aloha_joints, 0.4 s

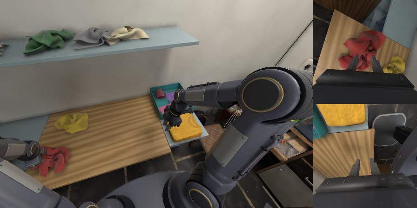R joints -29 14 -32 120 8 48 -97, 366 -170 1012, 0 31 -95, -100 0 0, 29. L joints 17 31 -27 103 -46 12 111, 435 541 910, 27 38 -89, 91 21 37, 38. Torso joints 559. Base. Camera 49 -21 1573, 65 -19 -73, -28 -96 0
[0.295, 0.549, -0.474, 1.805, -0.806, 0.204, 1.930, 0.35, -0.506, 0.253, -0.561, 2.088, 0.131, 0.841, -1.702, 0.26, 0.559, 0.000, 0.000, 0.000]

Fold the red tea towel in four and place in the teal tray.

[0.014, 0.694, -0.831, 1.881, -0.718, 0.046, 2.303, 0.32, -0.506, 0.252, -0.561, 2.088, 0.131, 0.841, -1.702, 0.26, 0.559, 0.000, 0.000, 0.000]
